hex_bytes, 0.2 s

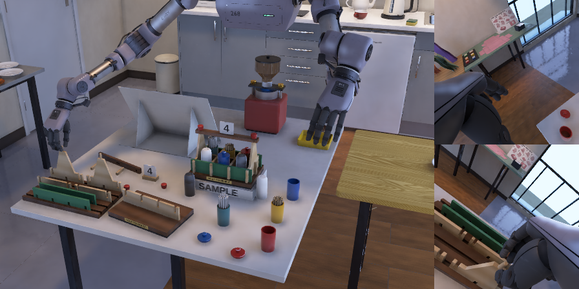R -586 803 1620, 0 100 0, -37 0 -93, 19, tips 15 30 125, 22 64 125, 5 64 125, -11 40 66, -27 38 60. L 269 528 1161, -12 98 14, 48 -7 87, 96, tips 15 12 123, 26 -105 124, 5 -106 125, -16 -106 122, -40 -102 103. Base. Camera 966, 0 44 90, 100 1 0

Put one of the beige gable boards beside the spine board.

8098088DA7FE8017E2CD7800800800800800800800800800800800800800800800800800800800800800000800800800800800800800800800800800800800800800800800800
